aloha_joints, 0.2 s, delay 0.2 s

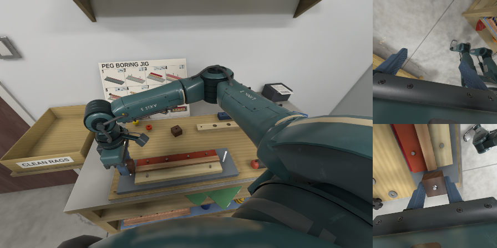R joints 86 22 -94 100 -95 86 15, 423 -41 87, 0 0 -100, -89 45 0, 39. L joints 48 114 -33 108 111 -101 4, 271 514 289, 0 0 -100, 0 -100 0, 110. Torso joints 428. Base. Head -36 42. Camera 97 -49 503, 60 -44 -67, -59 -81 0
[0.829, 1.981, -0.568, 1.881, 1.930, -1.764, 0.077, 1.00, 1.496, 0.390, -1.634, 1.752, -1.654, 1.498, 0.264, 0.36, 0.428, 0.000, 0.000, 0.000, -0.626, 0.731]

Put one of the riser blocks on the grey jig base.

[0.830, 1.982, -0.569, 1.882, 1.930, -1.764, 0.077, 1.00, 1.443, 0.384, -1.671, 1.732, -1.713, 1.448, 0.260, 0.00, 0.428, 0.000, 0.000, 0.000, -0.625, 0.731]
